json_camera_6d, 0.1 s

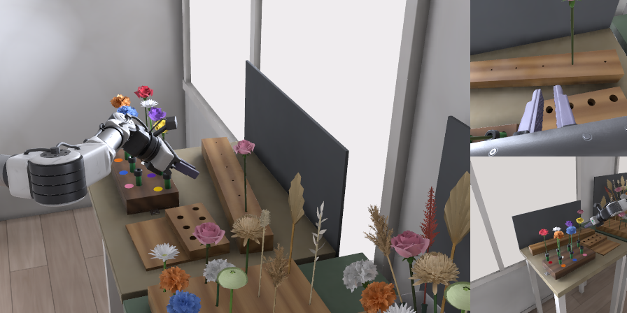R -108 36 1651, 72 43 55, 38 41 -83, 17. Camera 927, 1 -89 -45
{"arm": {"position": [-0.108, 0.036, 1.651], "rotation": [0.583, -0.802, -0.130, 0.385, 0.414, -0.825], "gripper": 0.017}}

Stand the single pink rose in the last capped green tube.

{"arm": {"position": [-0.053, 0.040, 1.633], "rotation": [0.591, -0.794, -0.144, 0.344, 0.409, -0.845], "gripper": 0.017}}
